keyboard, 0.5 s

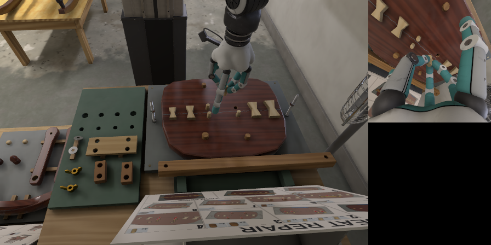R 123 453 482, -1 100 0, 99 1 -10, 7, tips 0 -11 146, 89 -29 145, 7 9 146, -7 10 146, -91 -29 145. Base. Camera 1435, 0 79 61, 100 -1 0

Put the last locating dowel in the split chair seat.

> d37 f46 w5 x7
